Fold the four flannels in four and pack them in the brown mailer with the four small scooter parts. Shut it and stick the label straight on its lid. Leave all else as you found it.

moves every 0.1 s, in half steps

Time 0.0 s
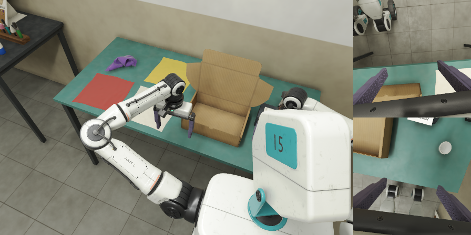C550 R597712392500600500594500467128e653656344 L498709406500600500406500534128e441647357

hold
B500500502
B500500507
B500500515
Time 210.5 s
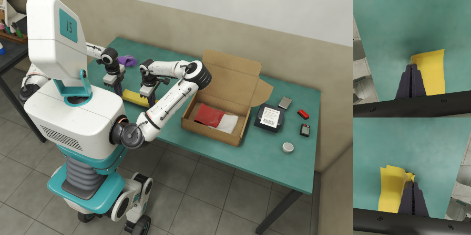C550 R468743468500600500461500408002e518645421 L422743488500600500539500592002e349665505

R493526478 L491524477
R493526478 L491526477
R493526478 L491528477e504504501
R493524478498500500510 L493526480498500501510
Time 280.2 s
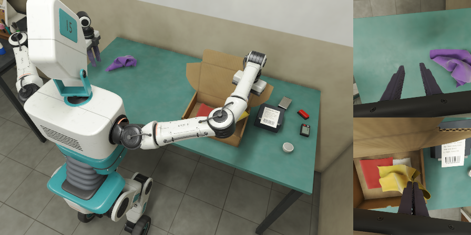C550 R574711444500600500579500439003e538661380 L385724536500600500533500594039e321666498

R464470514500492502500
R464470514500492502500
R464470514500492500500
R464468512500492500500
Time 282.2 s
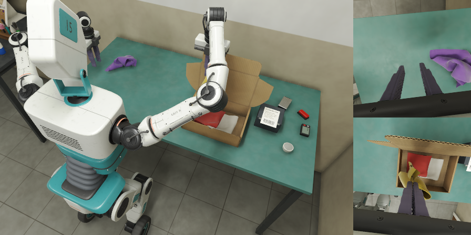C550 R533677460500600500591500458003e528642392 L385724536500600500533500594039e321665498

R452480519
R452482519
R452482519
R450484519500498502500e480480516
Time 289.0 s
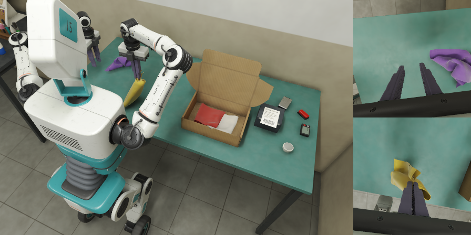C550 R453704483500600500594500467003e501632426 L385724536500600500533500594039e321666498

R536518488
R534518488
R532518487
R531518489500500500500e523504481
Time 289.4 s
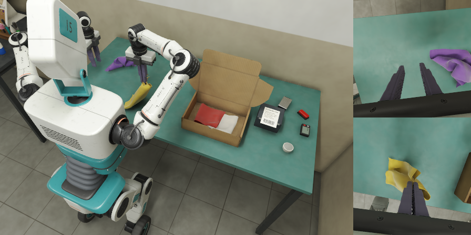C550 R460708480500600500594500467003e508635423 L385724536500600500533500594039e321666498

R531520489e521504480
R531520489
R529520489
R529520490
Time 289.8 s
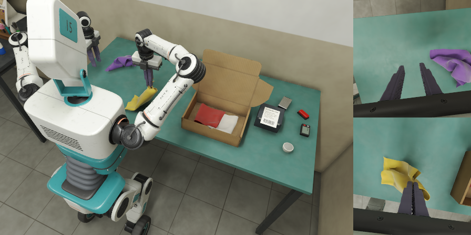C550 R467712478500600500594500467003e513636419 L385724536500600500533500594039e321666498

R529522490
R529522490
R529522489
R528522488
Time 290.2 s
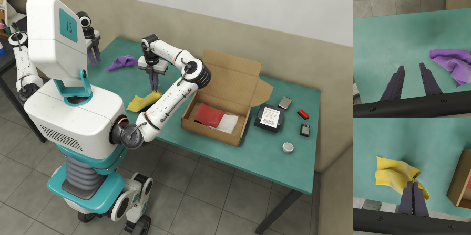C550 R473717476500600500594500467003e517639416 L385724536500600500533500594039e321666498

R527524490
R527524492e514508485
R524522493
R514514493
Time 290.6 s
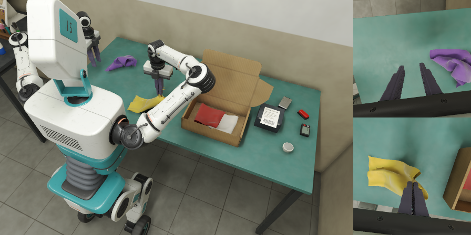C550 R479722474500600500594500467003e521642413 L385724536500600500533500594039e321666498

hold
R500500500
hold
hold
hold
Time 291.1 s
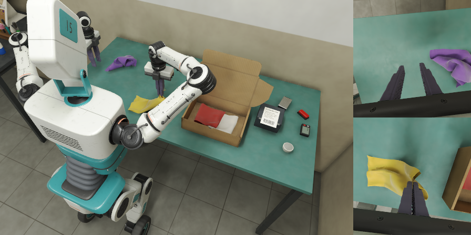C550 R480723474500600500594500467003e521642413 L385724536500600500533500594039e321666498

R509514498
R515526495
R518532494
R518532492
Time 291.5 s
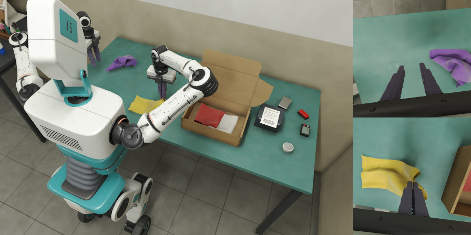C550 R483728473500600500594500467003e523644412 L385724536500600500534500594039e321666498

R518532494
R518530494
R516530494
R516532494e510508494
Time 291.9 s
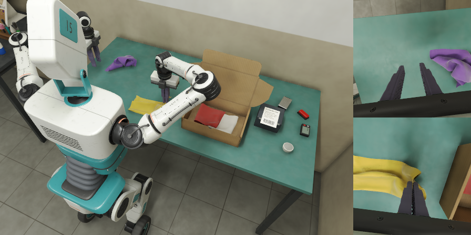C550 R486735471500600500594500467003e526648411 L385724536500600500533500594039e321666498

R515534495502500500500
R515534495501500502500
R516534494501500504500
R516534494
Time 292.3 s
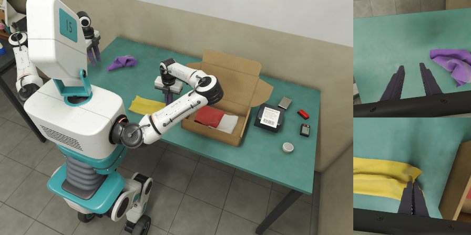C550 R490743470498600501594502466003e529651409 L385724536500600500533500594039e321665498

R514534495501500502500
R512532495501500502500e519536490
R509528496501500504500
R506524499
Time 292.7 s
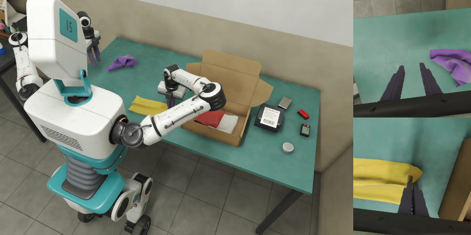C550 R492749469495600501594505466003e532658407 L385724536500600500533500594039e321665498

R504518501
R500514500
R500510498
R500508498500500500510
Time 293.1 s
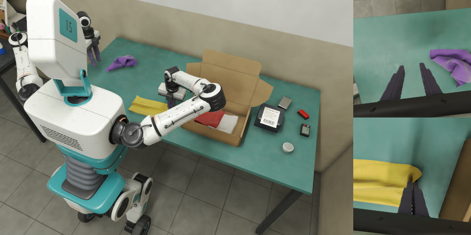C550 R493752469496600502594505466003e532659408 L385724536500600500533500594039e321665498

R502506499500500500507
R505504497500500500515
R507504496
R509502496500500500514
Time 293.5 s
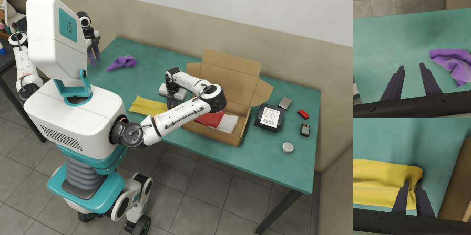C550 R494752469495600502594505466025e533660407 L385724536500600500533500594039e321665498

R514502495
R513502497499500498510
R511502496
R507502498
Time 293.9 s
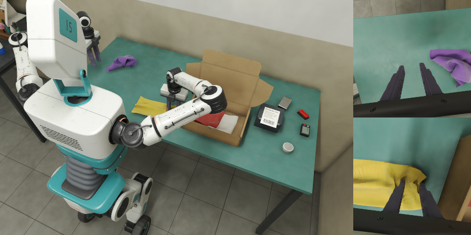C550 R496752468497600501594504466036e533660406 L385724536500600500533500594039e321665498

R504502499
hold
R500496500
R498486500
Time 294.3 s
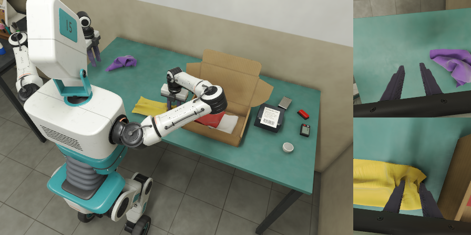C550 R496751468497600501594503466036e533660405 L385724536500600500533500594039e321665498

R496474501
R493466502
R491464504
R488464505
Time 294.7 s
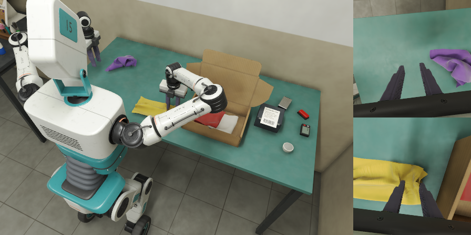C550 R494744468497600501594504466036e533657405 L385724536500600500533500594039e321665498

R485468505500512500500e488478505
R478472505499524498500
R470474507499528498500
R463474510499528498503
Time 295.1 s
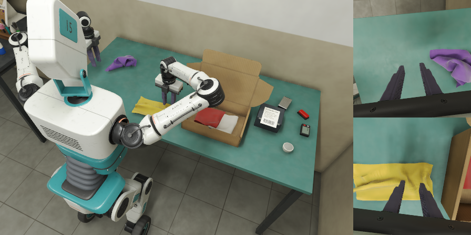C550 R489738470498600501587502451036e530652407 L385724536500600500533500594039e321666498

R455474510498528500500
R448474512499528498500
R441476513499528498500
R441478513500526500500e463470534
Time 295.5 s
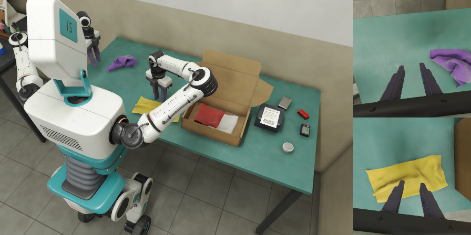C550 R477733472500600500575500434039e523647414 L385724536500600500533500594039e321666498

R463486508500516500500
R489496502500506500500
hold
hold
